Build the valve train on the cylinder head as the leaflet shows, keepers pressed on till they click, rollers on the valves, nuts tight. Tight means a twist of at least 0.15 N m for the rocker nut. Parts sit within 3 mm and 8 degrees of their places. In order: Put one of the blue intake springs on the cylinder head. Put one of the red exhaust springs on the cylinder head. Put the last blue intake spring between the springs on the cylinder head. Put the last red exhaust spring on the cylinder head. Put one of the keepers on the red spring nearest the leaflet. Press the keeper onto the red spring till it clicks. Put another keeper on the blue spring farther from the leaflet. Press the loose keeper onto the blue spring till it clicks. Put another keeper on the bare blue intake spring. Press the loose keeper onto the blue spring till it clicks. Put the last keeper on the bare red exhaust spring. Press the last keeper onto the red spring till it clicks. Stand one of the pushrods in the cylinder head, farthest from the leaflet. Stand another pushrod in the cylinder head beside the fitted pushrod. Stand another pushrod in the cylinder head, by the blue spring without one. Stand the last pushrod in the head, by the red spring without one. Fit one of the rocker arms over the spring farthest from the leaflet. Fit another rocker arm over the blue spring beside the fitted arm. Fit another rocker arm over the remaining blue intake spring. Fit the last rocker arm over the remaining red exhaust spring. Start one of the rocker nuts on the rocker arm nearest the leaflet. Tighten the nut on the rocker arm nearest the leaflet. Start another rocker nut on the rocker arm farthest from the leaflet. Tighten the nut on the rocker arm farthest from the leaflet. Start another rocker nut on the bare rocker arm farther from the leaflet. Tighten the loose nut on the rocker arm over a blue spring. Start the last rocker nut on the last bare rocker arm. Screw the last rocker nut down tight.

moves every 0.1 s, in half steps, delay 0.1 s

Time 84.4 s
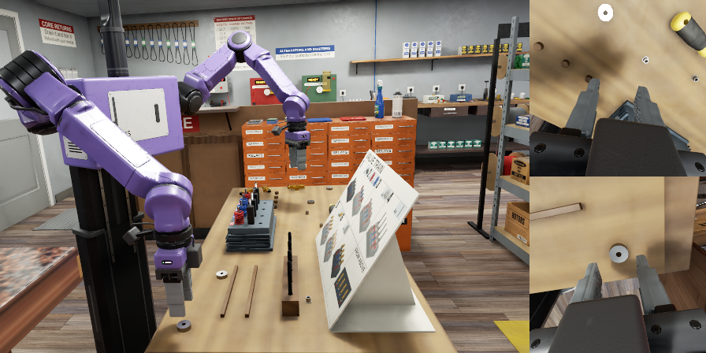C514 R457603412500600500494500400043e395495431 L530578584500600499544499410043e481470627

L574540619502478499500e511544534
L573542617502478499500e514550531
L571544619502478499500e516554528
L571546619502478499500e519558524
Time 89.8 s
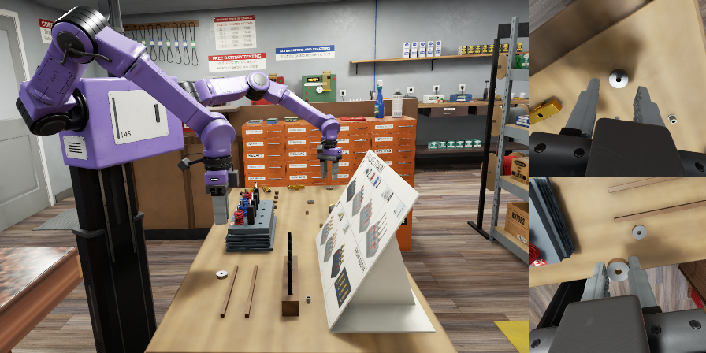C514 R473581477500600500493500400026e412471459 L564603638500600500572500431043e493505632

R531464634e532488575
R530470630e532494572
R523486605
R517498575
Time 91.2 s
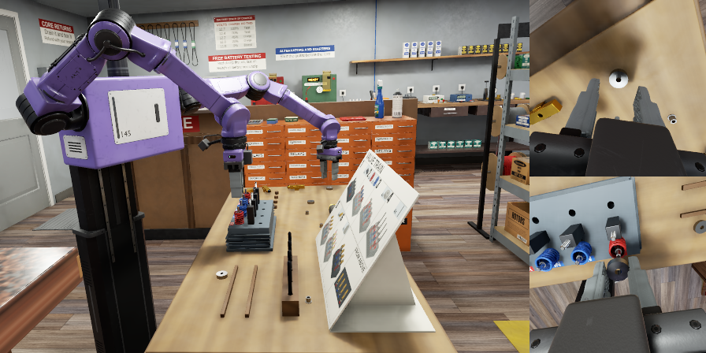C514 R479577504500600500494500400026e419471474 L564603638500600500572500431043e493505632

R500520500
R500524500
R500528500
R499534498
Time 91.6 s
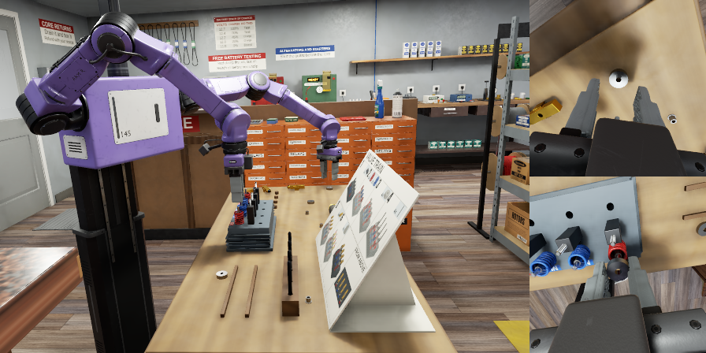C514 R479581504500600500494500400026e421473475 L564603638500600500572500431043e493505632

R499534498
R500532500
R500528500
R500524500
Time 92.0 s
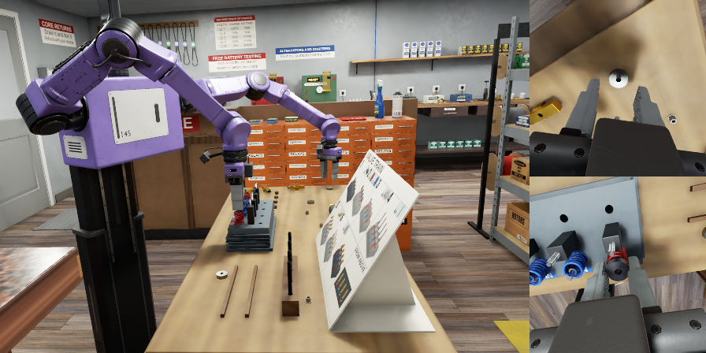C514 R479586504500600500494500400026e423476476 L564603638500600500572500431043e493505632

R500518500
R500518500
R500520500 L502502499
R500520500
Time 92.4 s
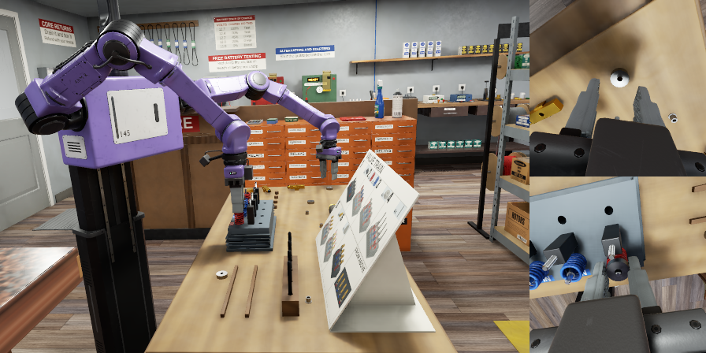C514 R479587504501600500493500400026e423476476 L564603638500600500572500431043e493505632

R500516500
R500506500
R500496500
R500494500
hold
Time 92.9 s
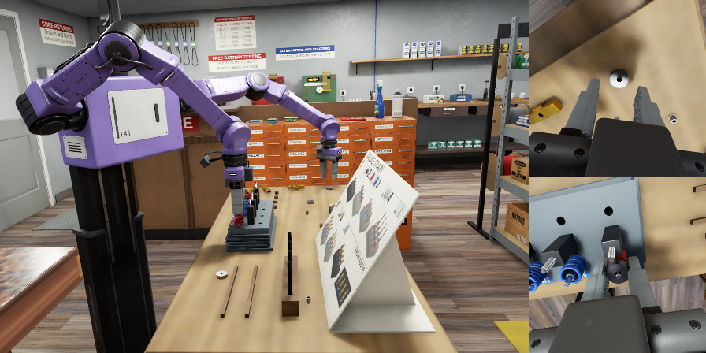C514 R479588504500600500493500400026e423477476 L564603638500600500572500431043e493505632

hold
hold
hold
hold
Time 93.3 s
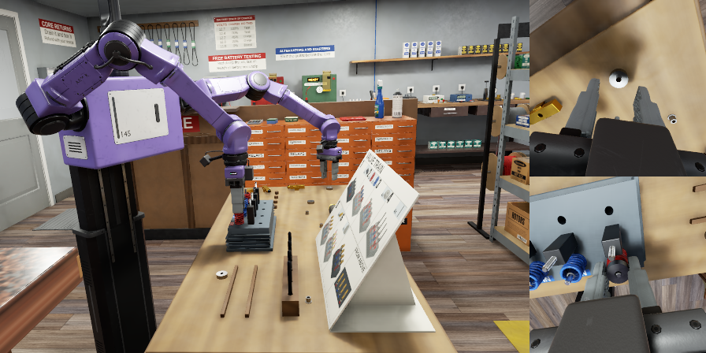C514 R479587504500600500494500400026e423476476 L564603638500600500572500431043e493505632

R499500498500500500510
R499500498500500500507
hold
hold
R498494501
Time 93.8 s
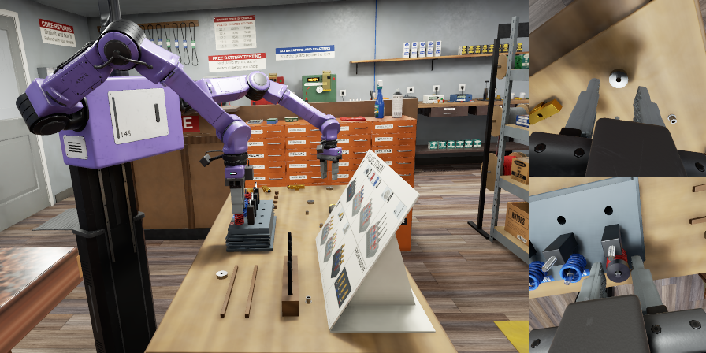C514 R479587503500600500494500400033e423476476 L564603638500600500572500431043e493505632

R498480501
R500476500
R500480500
hold
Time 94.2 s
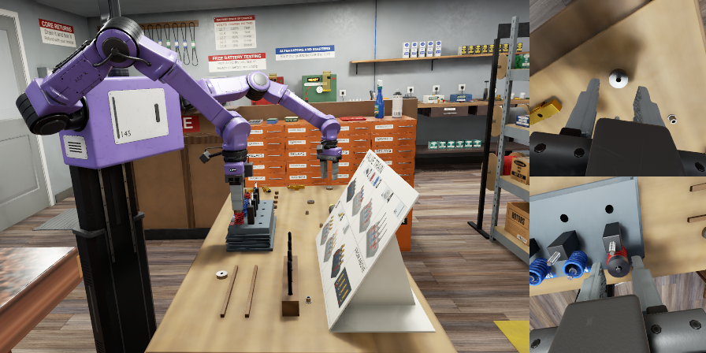C514 R479584504500600500494500400033e422475476 L564603638500600500572500431043e493505632

hold
hold
R499500498500500500480
hold
hold
